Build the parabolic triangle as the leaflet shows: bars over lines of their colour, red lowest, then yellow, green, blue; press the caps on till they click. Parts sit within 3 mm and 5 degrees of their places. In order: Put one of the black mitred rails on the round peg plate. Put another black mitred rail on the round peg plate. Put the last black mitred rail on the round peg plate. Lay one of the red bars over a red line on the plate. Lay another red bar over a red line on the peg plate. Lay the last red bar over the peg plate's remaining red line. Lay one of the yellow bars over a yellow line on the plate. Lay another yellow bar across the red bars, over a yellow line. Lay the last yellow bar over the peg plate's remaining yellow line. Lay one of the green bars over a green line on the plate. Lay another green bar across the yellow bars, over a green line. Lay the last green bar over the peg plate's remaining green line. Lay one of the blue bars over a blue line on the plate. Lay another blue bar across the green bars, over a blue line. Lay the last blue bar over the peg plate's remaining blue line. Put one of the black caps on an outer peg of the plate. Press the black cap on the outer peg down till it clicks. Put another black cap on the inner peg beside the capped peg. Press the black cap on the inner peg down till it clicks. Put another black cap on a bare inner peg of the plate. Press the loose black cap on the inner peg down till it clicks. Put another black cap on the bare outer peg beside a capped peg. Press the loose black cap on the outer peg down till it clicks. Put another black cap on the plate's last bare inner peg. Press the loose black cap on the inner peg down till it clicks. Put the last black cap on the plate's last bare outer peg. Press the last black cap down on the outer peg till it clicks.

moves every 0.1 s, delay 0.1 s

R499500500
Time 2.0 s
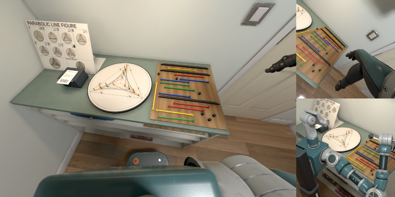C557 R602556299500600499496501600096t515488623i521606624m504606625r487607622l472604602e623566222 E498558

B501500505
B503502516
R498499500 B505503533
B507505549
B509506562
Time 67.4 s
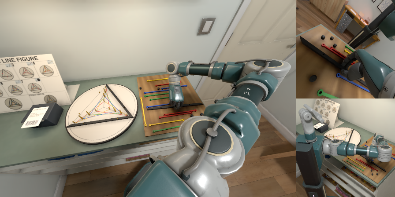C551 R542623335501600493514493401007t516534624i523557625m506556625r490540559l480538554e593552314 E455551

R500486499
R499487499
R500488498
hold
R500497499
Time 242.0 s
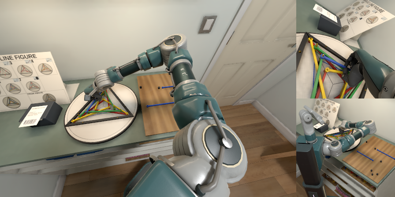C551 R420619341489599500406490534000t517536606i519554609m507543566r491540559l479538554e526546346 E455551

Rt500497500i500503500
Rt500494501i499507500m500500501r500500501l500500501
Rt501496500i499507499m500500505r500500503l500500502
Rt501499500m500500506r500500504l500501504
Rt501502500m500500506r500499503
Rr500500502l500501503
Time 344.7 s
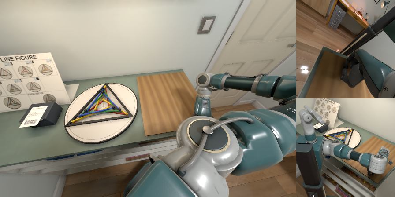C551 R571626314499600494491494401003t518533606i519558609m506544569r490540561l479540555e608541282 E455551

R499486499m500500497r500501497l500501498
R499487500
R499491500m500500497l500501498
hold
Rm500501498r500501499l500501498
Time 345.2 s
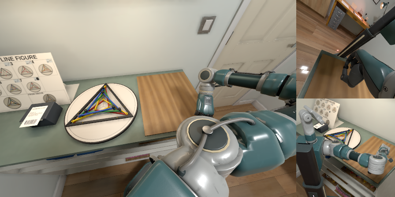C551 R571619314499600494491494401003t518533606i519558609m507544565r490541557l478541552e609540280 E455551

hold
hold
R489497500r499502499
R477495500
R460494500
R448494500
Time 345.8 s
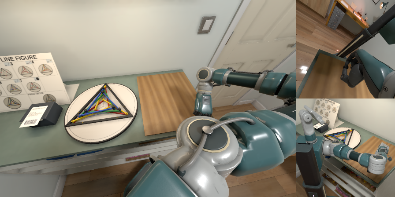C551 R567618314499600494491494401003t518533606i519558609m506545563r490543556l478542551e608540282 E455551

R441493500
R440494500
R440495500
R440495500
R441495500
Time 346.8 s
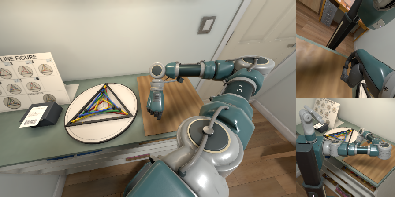C551 R510613314500600494491494401003t518533606i519558609m507545563r490543556l478542550e585554323 E455551

R442496498e451510532
R442496498e449507528
R442496499e448506524
R442497499e445507520
R442497499e444506516
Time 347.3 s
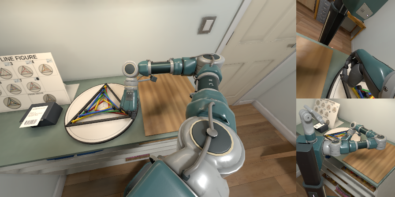C551 R480612313500600493491493401003t518533606i519558609m507545563r490543556l478542550e558560340 E455551

R443497498e444504512
R443498498
R442499499
R442499499
R442499499
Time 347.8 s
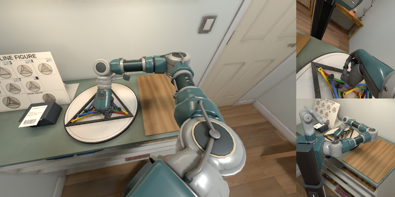C551 R450610313500600492491492401003t518533606i519558609m507545563r490543556l478542550e529561346 E455551

R443499499e443500492
R443500499e443499488
R443503499e442501483
R446507499500500500500e445503479
R459507499
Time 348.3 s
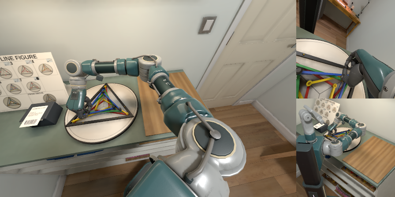C551 R421611313500600492491492401003t518533606i519558609m506545563r490543556l478542550e500563341 E455551

R474507499
R488503500
R495502500501500501500
hold
hold
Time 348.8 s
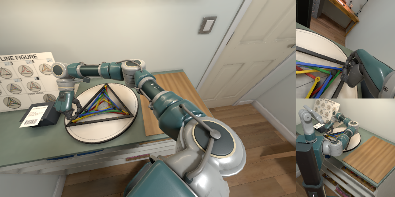C551 R408614313500600492491492401003t518533606i519558609m507545563r490543556l478542550e487564335 E455551

Rt498501499i501493496
hold
hold
hold
R501500498
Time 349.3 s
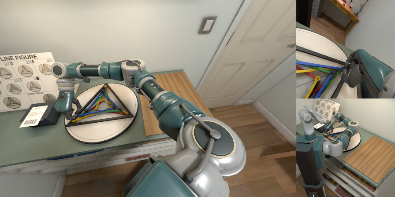C551 R408614313500600492491492401003t517533606i519557608m507545563r490543556l478542550e487563335 E455551

hold
R501499498
R501499498
hold
hold
R500501499
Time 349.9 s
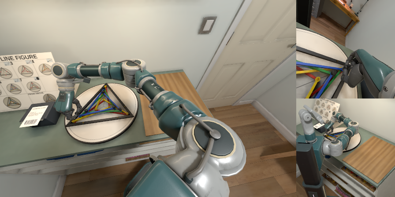C551 R408614313499600492491492401003t517533606i519557608m507545563r490543556l478542550e487564335 E455551

R500503500
R500503499
R500503499
R500503498
R501504499
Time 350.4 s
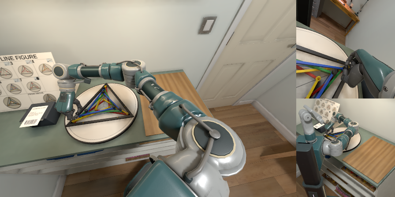C551 R408616313500600492491492401003t517533606i519557608m507545563r490543556l478542550e487564335 E455551

R501504499
R501504499
R500504499
hold
hold
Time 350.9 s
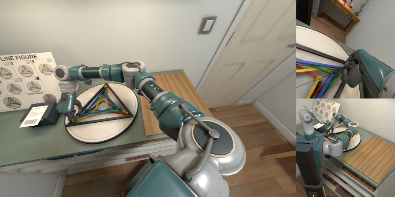C551 R408618313500600492491492401003t517533606i519557608m506545563r490543556l478542550e487565335 E455551

hold
Rt500501499i500497498
Rt501500500i500499500
Rt500499500i500501500
Rt500498500i500501500
Rt499497500i500502500
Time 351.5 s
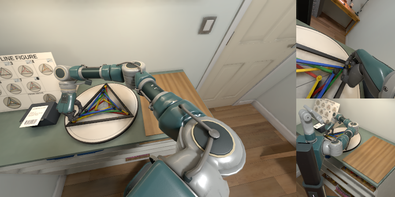C551 R408618313500600492491492401005t517532606i518558609m507545563r490543556l478542550e487565334 E455551

Rt500497500i500503500
Rt500495500i499509499m500499504r500499504l500499503
Rt500497500i499507499m500500506
Rt500499500i499504499m500500506r500498507l501498506
Rt501501500m500500506r500500504l500499503
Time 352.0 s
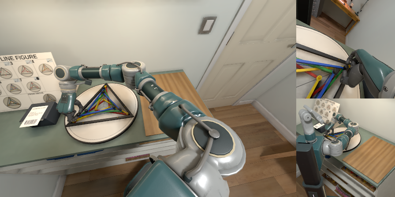C551 R408618313500600492491492401014t517527606i518566608m507544566r490542559l478541553e487565334 E455551

R501496498m500499505r500501503l501498503
R501491498m500499504r500500502l501499503
R500487498r500500502
R500487497499500500500
R499490494498500500500r500499501l500500501
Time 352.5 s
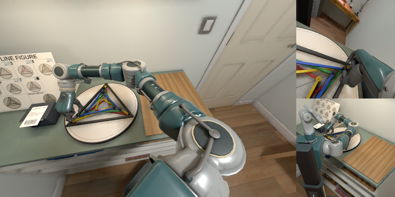C551 R408615313499600492491492401013t517527606i517567607m507543574r490541564l479539558e487564335 E455551

R499493491497500500500
R499497489496500500500r500499501
R499501489496500500500
R500504492497500501500
R500507495e499501500
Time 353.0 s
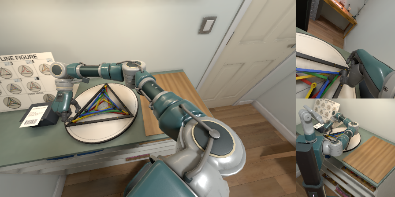C551 R408612309499599486491486401012t518528606i517567607m507543574r490541566l479539559e487565334 E455551

R500509498e498502499
R500511499
R501513499
Rt500498503
hold
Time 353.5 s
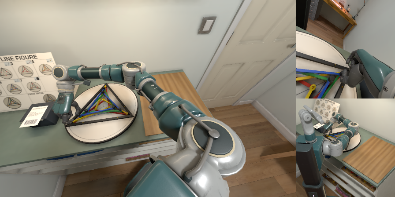C551 R407614309498599486491485401011t517530603i517567607m507543574r490540566l479539559e486566335 E455551

R500510497t500496504
Rt500495505
R500508497t499488505i499506500
R500504498t498486506i499507500
R501497498t498484506
R501489500499500499500t498485505
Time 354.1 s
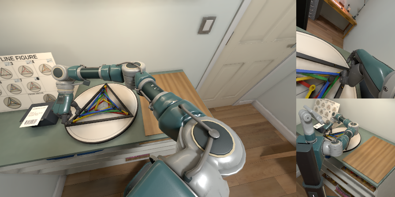C551 R407614309498599486491486401016t518526604i517571608m506543574r490540566l479539559e486566335 E455551

R503486502499502499500t498488503
R507487501499505500500t500500499
R515491503500510500500t501507498
R523493506501515500500t501508497e539494518
R528493510501518500500
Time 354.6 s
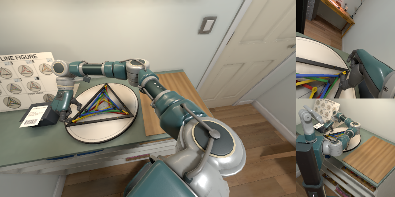C551 R410609309498599486484485402029t516515608i516574608m506543574r490541566l479539559e492564337 E455551

R529493510501519500500t500502499
R528494510501520499500
R528494509501520499500
R528494510501520499500
R528495510501520499500
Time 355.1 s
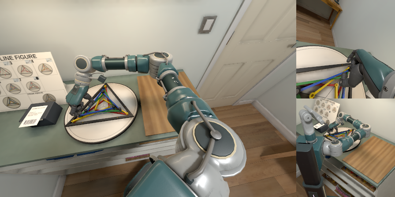C551 R424605315495599489452488413024t516520606i516574608m506543574r490541566l479539559e516560345 E455551

R528495510501520499500e545492501
R528495509501519499500e543489499
R528495510501519499500
R528496510501520499500
R528495510501520499500
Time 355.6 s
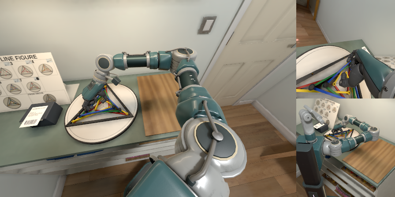C551 R438603321494600493425491435024t516520606i516574608m506543574r490541566l479539559e539556345 E455551

R528495509501520499500
R527495510501519499500
R527496510500519499500
R527496510500520499500
R528496509500520498500
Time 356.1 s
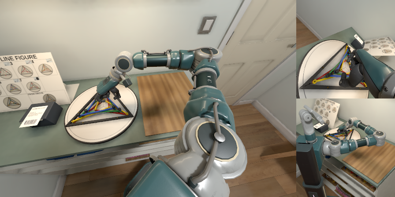C551 R452601327494600497407493465024t516520606i516574608m506543574r490541566l479539559e559554340 E455551

R528496509501520498500
R528496510501519498500
R528496510500519499500
R528496510500520499500
R528497510500520498500
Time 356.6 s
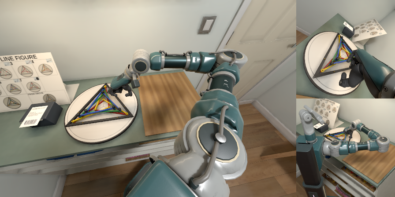C551 R467599333496600499400496500024t516520606i516574608m506543574r490541566l479539559e575553332 E455551

R527497510500520498500
R527497510500520498500
R527497510500519498500
R527498509500519498500
R527498509499519499500
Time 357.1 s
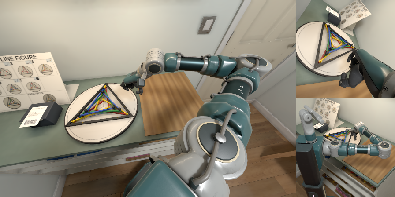C551 R481598339498600500406499535024t516520606i516574608m506543574r490541566l479539559e587553322 E455551

R524499508499517499500
R517500506500512499500
R509501503500507499500e506503494
R503501500e503503498
Re501502499
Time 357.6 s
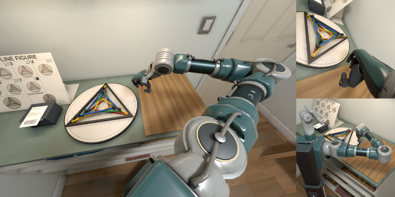C551 R491598343500600499418500557024t516520606i516574608m506543574r490540566l479539559e593553315 E455551

R500500499
hold
hold
hold
hold
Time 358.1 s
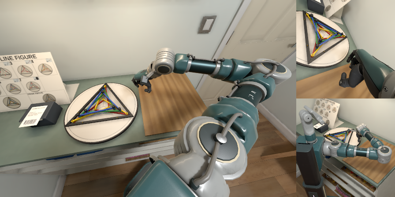C551 R492598344500600499418501558024t516520606i516574608m506543574r490541566l479539559e593553315 E455551

hold
hold
hold
hold
hold
